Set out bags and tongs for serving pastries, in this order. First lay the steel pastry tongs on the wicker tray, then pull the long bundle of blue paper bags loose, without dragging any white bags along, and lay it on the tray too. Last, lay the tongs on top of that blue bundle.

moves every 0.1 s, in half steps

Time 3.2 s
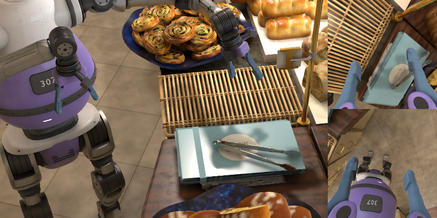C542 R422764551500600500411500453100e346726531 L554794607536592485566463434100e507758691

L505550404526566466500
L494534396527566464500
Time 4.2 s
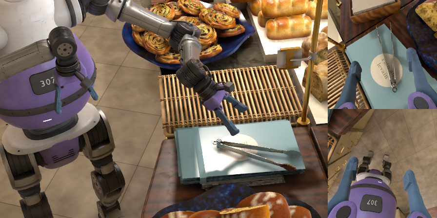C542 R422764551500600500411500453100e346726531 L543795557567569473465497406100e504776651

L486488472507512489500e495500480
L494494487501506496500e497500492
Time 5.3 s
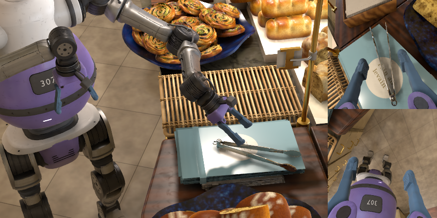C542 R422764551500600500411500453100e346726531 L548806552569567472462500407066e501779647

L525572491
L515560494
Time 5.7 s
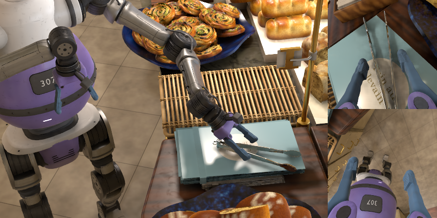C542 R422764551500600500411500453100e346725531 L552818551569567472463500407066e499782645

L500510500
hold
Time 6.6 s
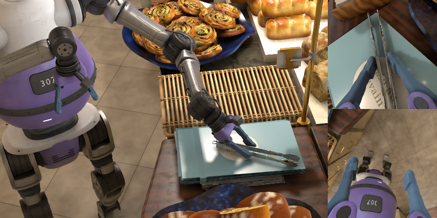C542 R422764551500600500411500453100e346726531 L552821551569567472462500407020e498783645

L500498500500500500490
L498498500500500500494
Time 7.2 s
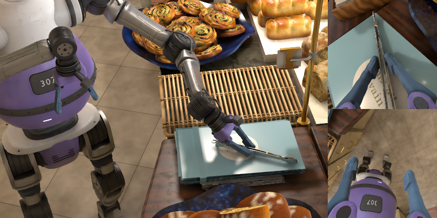C542 R422764551500600500411500453100e346725531 L552821551569567472462500407011e498783645

L500468500500500500494
L500454500
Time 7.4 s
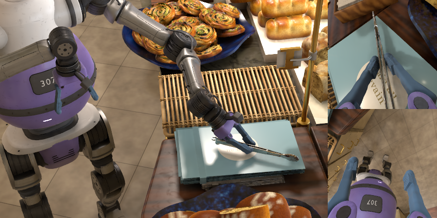C542 R422764551500600500411500453100e346726531 L552816551569567472462500407011e499782645

L500454500
L500466502
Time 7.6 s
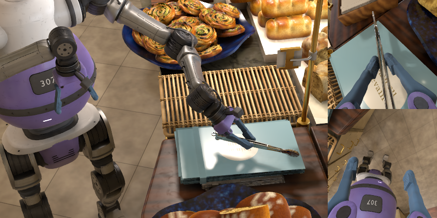C542 R422764551500600500411500453100e346726531 L552812551569567472462500407011e500780645

L500484500
hold
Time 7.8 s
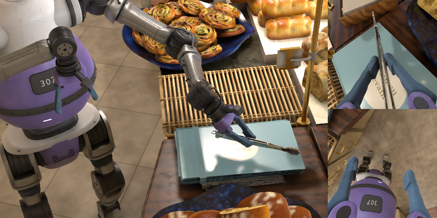C542 R422764551500600500411500453100e346726531 L552811551569567472462500407011e500780645

hold
L502500528498498500500
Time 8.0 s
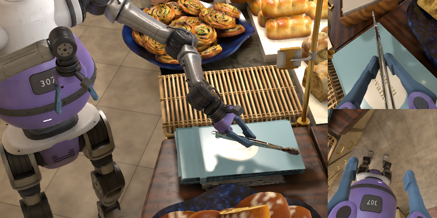C542 R422764551500600500412500453100e346726531 L552811551569567472462500407011e500780645

L504502560498494500500
L506502586500492500500
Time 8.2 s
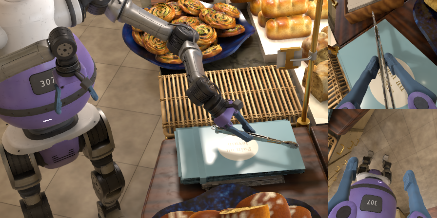C542 R422764551500600500411500453100e346726531 L552811557570567473464499407011e502780651

L506504602502492500500
L508504608500490500500
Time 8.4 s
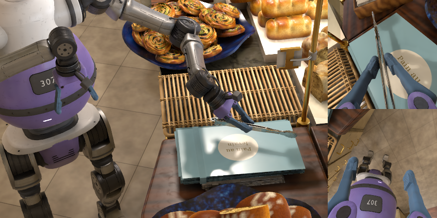C542 R422764551500600500411500453100e346726531 L553812571571566476468500405011e504779662

L508506608500490500500
L507506608500490500500
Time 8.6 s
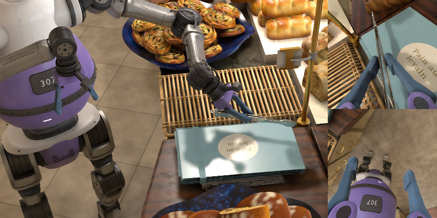C542 R422764551500600500411500453100e346726531 L554812583572566478471500404011e505776672

L507504610500490500500
L509504610500490500500
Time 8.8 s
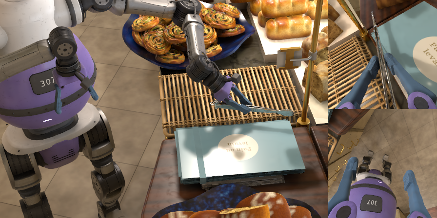C542 R422764551500600500411500453100e346726531 L555813596572566481475499403011e506770683

L509504610502490500500
L507504610502490502500
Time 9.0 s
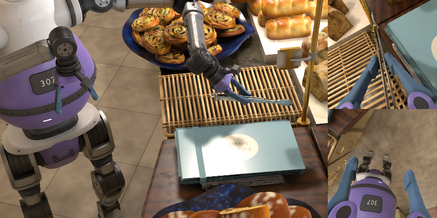C542 R422764551500600500411500453100e346726531 L556813608573566484478500402011e506761692

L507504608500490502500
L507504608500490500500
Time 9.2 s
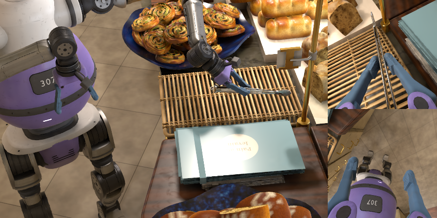C542 R422764551500600500411500453100e346726531 L556814620573567486482500402011e506749699

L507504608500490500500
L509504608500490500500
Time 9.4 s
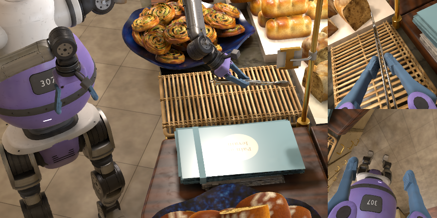C542 R422764551500600500411500453100e346726531 L557814632574566489485499401011e504736703

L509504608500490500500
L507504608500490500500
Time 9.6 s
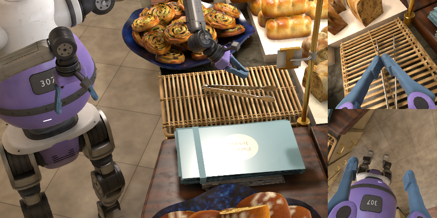C542 R422764551500600500411500453100e346726531 L558815644574566491489499401000e502724704

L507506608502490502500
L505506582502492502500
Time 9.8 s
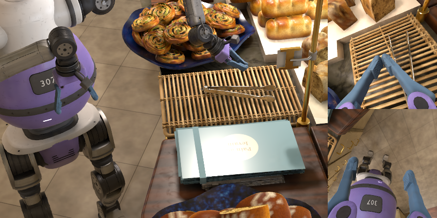C542 R422764551500600500411500453100e346726531 L559815656574567494492500400000e499717705

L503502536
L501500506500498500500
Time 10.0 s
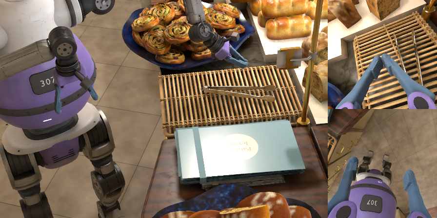C542 R422764551500600500411500453100e346726531 L559815658574567495493500400000e498715705

hold
hold
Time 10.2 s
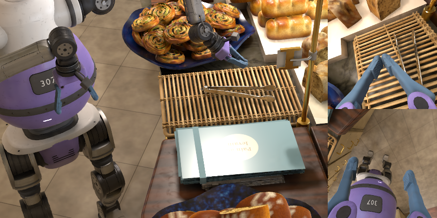C542 R422764551500600500411500453100e346726531 L559815658574567495494499400000e498715705

L481498482501504508540
L463496463502508516540
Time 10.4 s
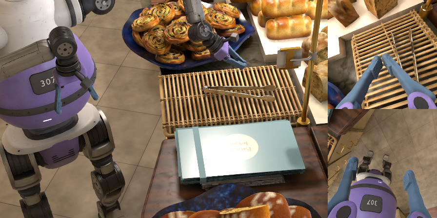C542 R422764551500600500411500453100e346726531 L557815656573568494492499400002e498714705

L444494447503510524540
L437492440504510528540
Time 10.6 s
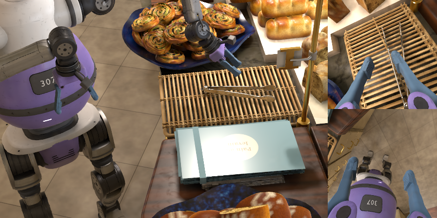C542 R422764551500600500411500453100e346726531 L549814649564576492488500401047e498712703

L447494449503510524525
L463496463502508518500
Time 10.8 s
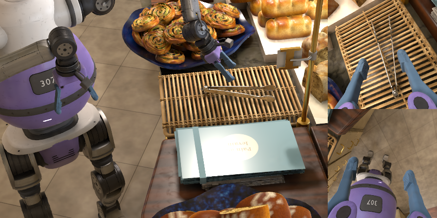C542 R422764551500600500411500453100e346725531 L544814644557581491484500401065e498710701

L481498480
hold
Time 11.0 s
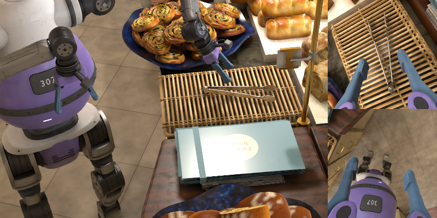C542 R422764551500600500411500453100e346725531 L543814642555583491483500401065e498709700

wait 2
L500500500
L500502500
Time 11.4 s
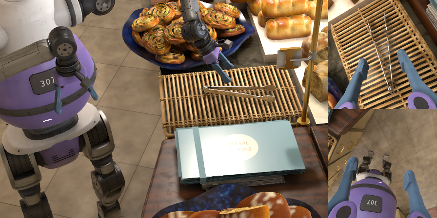C542 R422764551500600500411500453100e346725531 L543814642555583491483500401065e498710701

L504518499
L508538501500502500500
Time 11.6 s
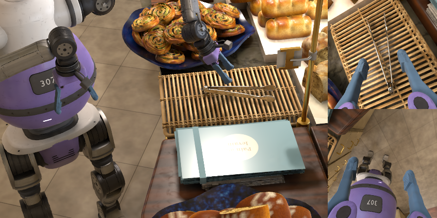C542 R422764551500600500411500453100e346726531 L543815642555583491483500401065e499711701

L512556500
L514564500500502500500
